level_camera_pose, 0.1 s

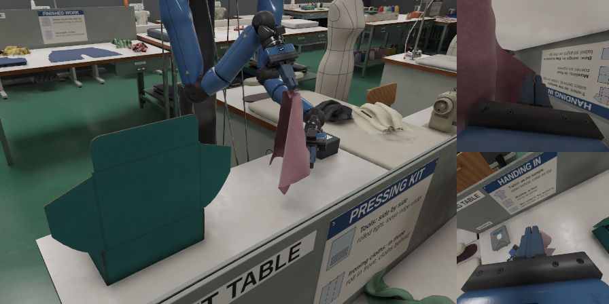R 196 290 1000, 37 67 -64, -91 12 -40, 2. L 276 541 980, -24 32 -92, 95 -11 -29, 6. Base. Camera 724, 1 46 89, 100 -3 0
R549572500537567436409512460002 L569635495476532408595489471006 B500500500

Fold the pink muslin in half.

R548573499536568436409512461005 L573633495474537411592483466005
